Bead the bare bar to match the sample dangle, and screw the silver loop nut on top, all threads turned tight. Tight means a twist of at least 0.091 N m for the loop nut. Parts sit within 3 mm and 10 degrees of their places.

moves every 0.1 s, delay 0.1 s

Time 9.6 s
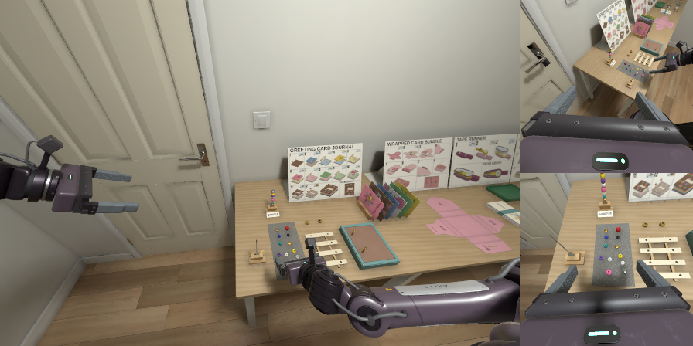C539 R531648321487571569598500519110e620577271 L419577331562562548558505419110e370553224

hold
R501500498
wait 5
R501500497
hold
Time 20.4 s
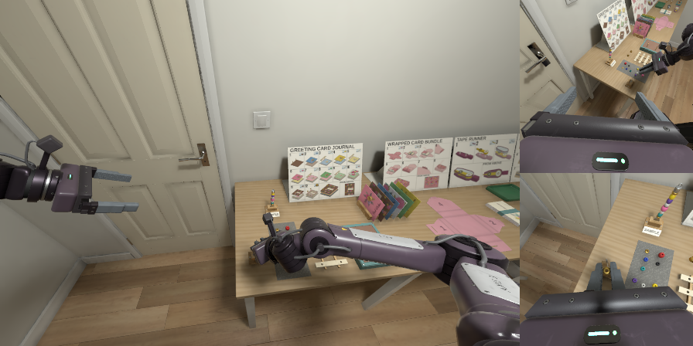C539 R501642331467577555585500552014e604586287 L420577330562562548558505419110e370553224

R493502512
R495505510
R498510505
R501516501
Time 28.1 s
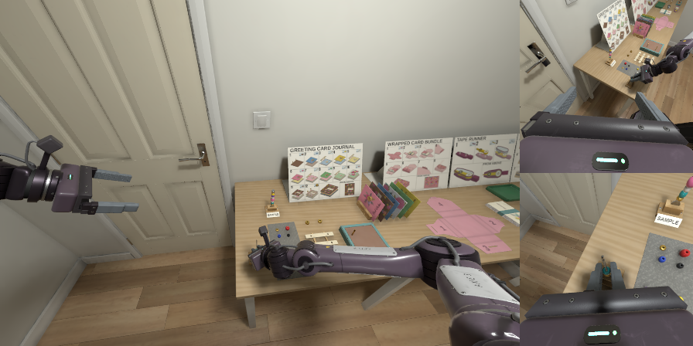C539 R498665336466576556585500552014e599590288 L420577330562562548558505419110e370553223

hold
hold
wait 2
R506497493
R513494486
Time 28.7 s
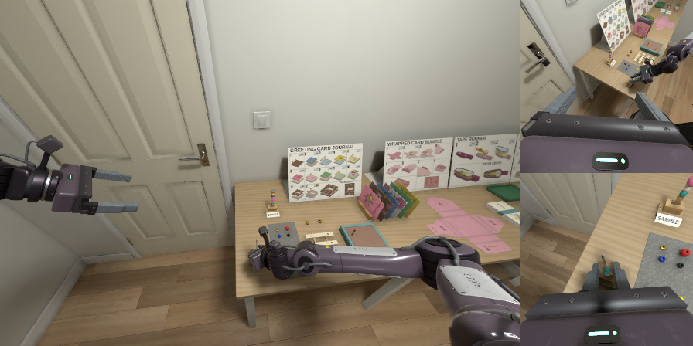C539 R498665336466576556585500552025e599590289 L420577330562562548558505419110e370553223

R528495487500505500500
R543497493500510500497
R552500500499513500500
R556503505499516500500
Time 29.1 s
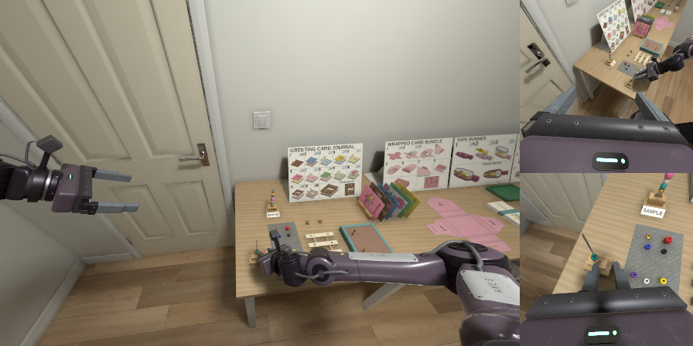C539 R509663332470576558589500546025e608586283 L420577330562562548558505419110e370553224

R556504508499516500500
R553505508499515499500
R540508506499512499500
R526512503500508500500
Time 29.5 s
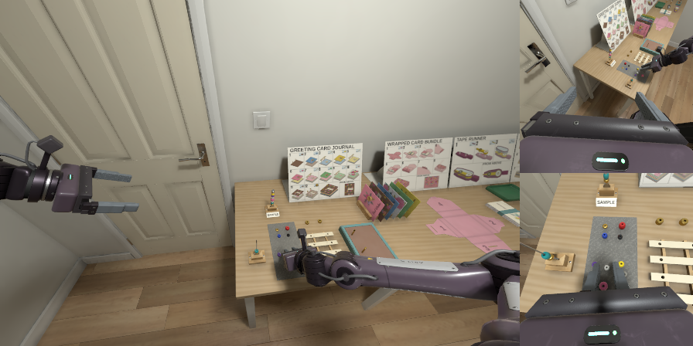C539 R533665335485577562597500524022e617579274 L419577330562562548558505419110e370553224

R514514501500504500500e499500502
R505513499
R501507500
hold
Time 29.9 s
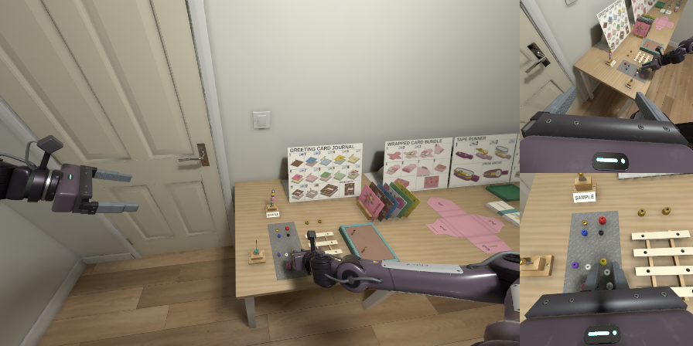C539 R541671336489577563599501516022e618579274 L419577330562562548558505419110e370553224

hold
R501507499500500499500
R501515499
R500515499
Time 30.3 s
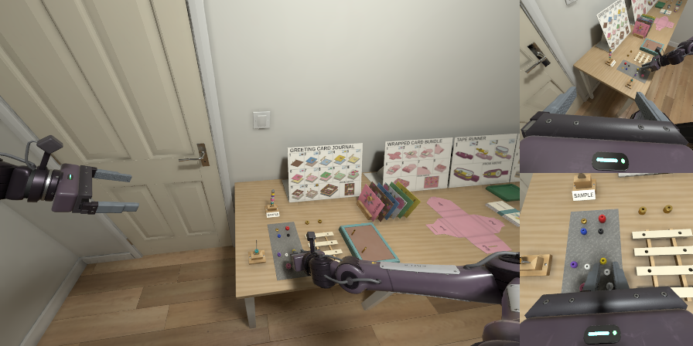C539 R541673336490577562599500516022e617580274 L419577330562562548558505419110e370553224

R500510500
R500505500
hold
hold
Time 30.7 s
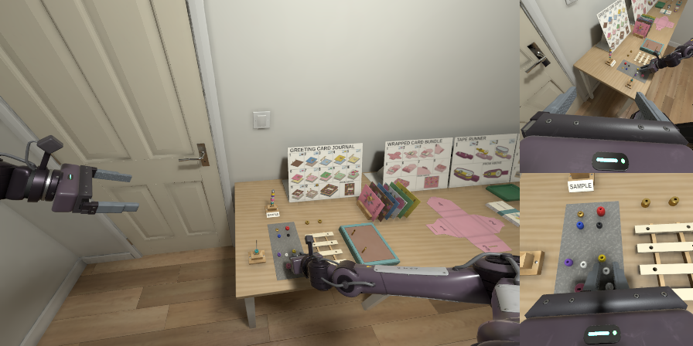C539 R541678336490578562599500516022e615583275 L419577330562562548558505419110e370553224

R501499499500500500478
hold
hold
hold
hold
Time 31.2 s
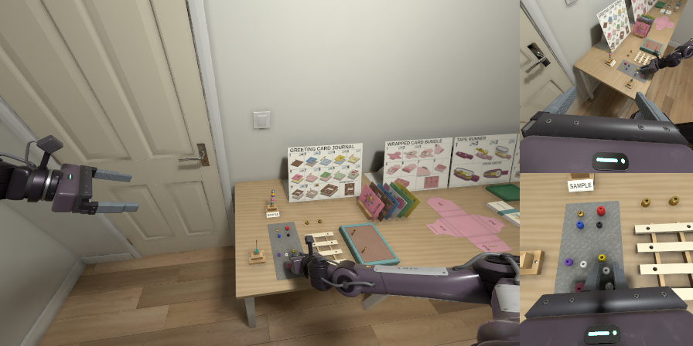C539 R541678336490578562599499516015e615583275 L419577330562562548558505419110e370553224

hold
R500499499
R500493499
R498485498
R490475497500497500500
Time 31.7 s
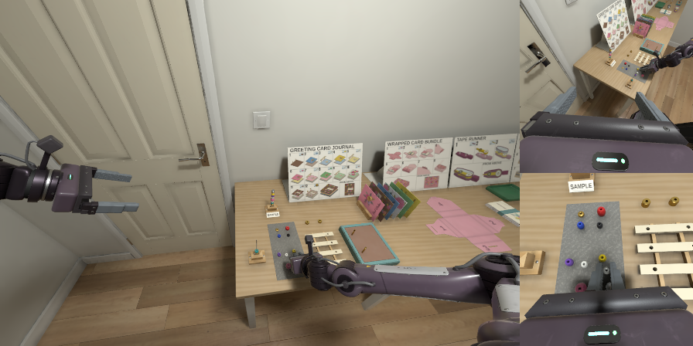C539 R541676336490578562599500516013e615582275 L419577330562562548558505419110e370553224

R480466495500494500500
R473463493500492500500
R469463492500491500500
R467464492499490500500
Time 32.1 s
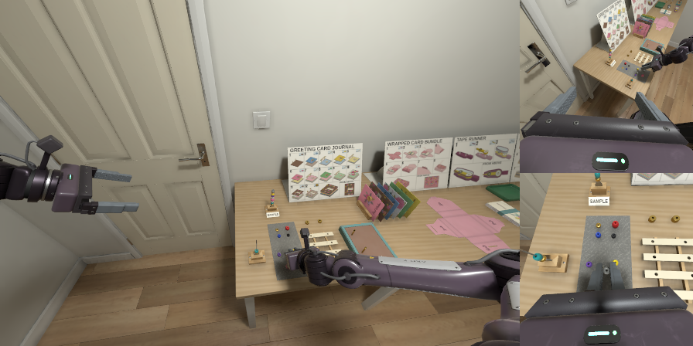C539 R532663335485577562597499524013e617579275 L419577330562562548558505419110e370553224

R466465493500490500500
R463468496500490500500
R460473500500489500500
R459481505499490500500e471509529
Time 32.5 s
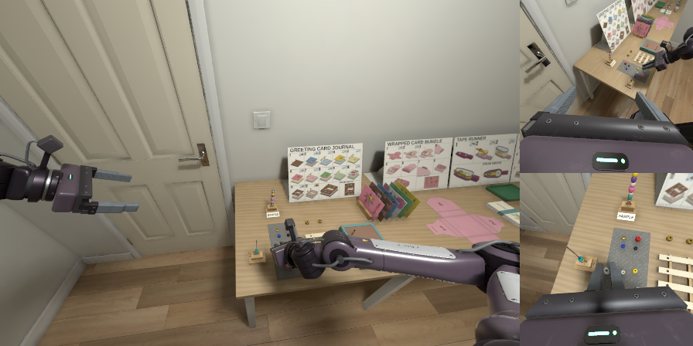C539 R514646332475577558591499541013e610581284 L419577330562562548558505419110e370553224

R461487509499491500500
R470493508500494500500
R482498505500496500500
R493499501
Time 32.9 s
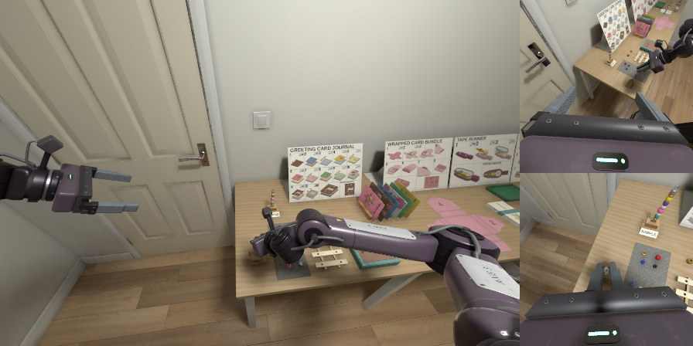C539 R500641335469578554586500550013e601584292 L420577330562562548558505419110e370553223

hold
hold
R501500500
R501501500
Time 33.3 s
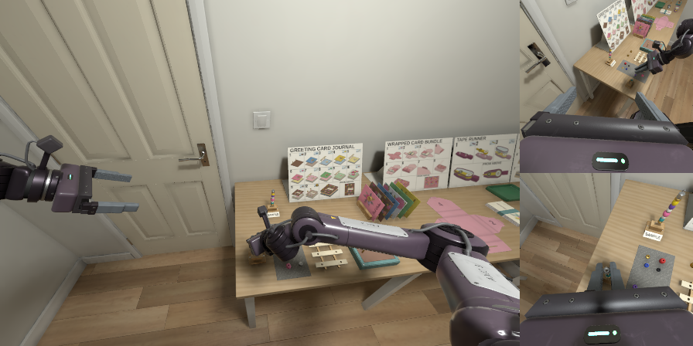C539 R498641336468578554585500552013e599584293 L420577330562562548558505419110e370553223

R501504499
R501509499501500501500
R501517499
R501524499
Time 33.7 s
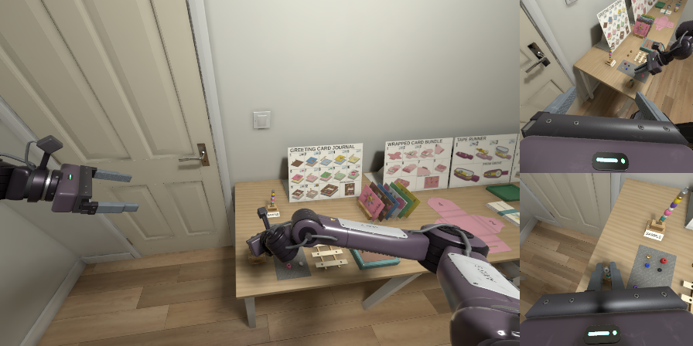C539 R498644336468578554585500552013e599584292 L420577330562562548558505419110e370553223

R502532500
R501536499
R501528499
R501516499500500500510
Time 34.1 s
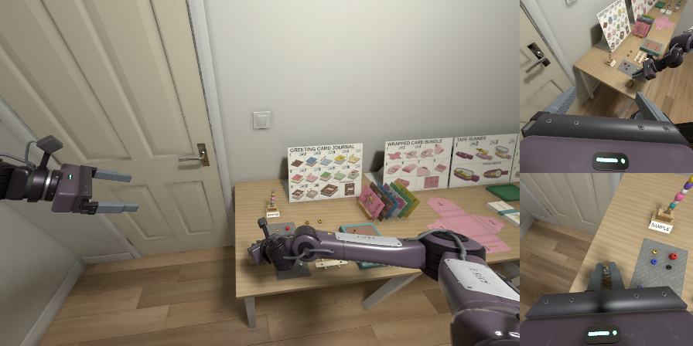C539 R498657336467578554585500552013e599587291 L420577330562562548558505419110e370553224

R501507499
R501502499
hold
hold
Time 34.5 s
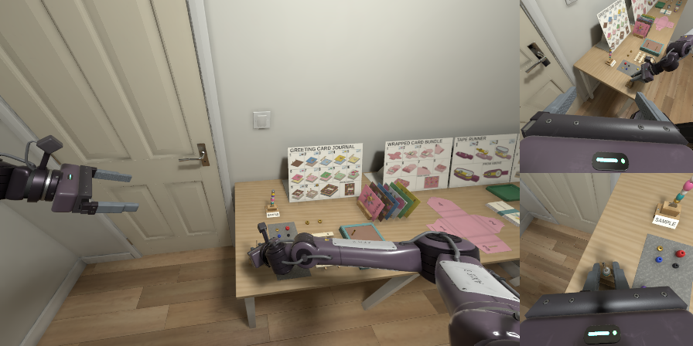C539 R498662336468578554585500552023e599588290 L420577330562562548558505419110e370553223

hold
hold
R505497494
R510495488
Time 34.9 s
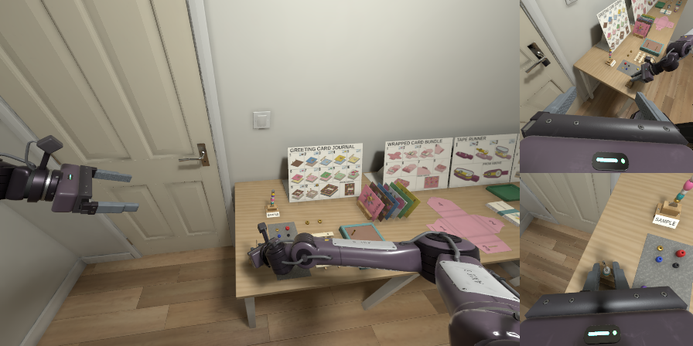C539 R498662336468578554585500552023e599588290 L420577330562562548558505419110e370553223

R521496483500503501500
R532499482500506501506
R542504486500509500500
R546508491500511500500
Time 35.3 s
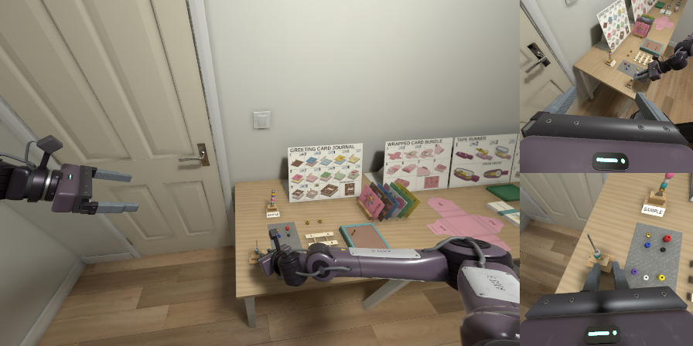C539 R509661329471578556589500546023e606585285 L420577330562562548558505419110e370553223

R545511494500511500500
R540511496500511500500
R528512496500508500500
R516514497
